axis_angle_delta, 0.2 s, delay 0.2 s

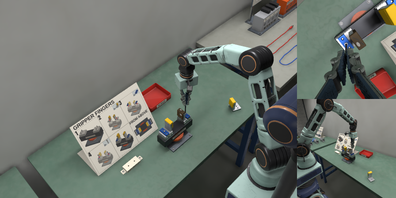R 538 -72 234, -1 1 -100, 38 93 1, 4. Base. Camera -176 749 1426, 53 -43 -73, -68 -73 -6

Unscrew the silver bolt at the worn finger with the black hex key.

position: 0.1 0.0 0.3; rotation: -0.03 -0.16 0.99 3.1; gripper: 0.0
